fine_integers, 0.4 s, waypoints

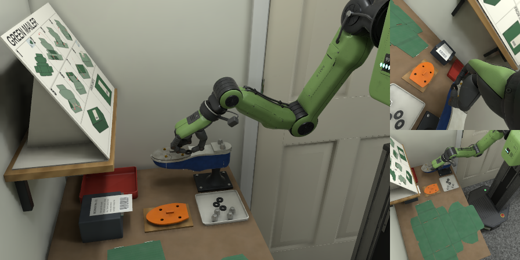R 522 -280 955, -2 -21 -98, 99 -12 1, 8, tips 18 31 107, 18 62 108, 7 45 63, -10 43 56. Base. Camera 775 568 1494, -27 -84 -46, -95 31 0
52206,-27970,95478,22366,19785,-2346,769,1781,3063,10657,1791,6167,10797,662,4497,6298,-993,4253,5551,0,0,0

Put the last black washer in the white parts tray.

46924,-25780,88826,22388,19875,-2299,0,1793,3350,10456,1891,5655,10559,664,4445,6330,-990,4244,5550,-7,-1,-6
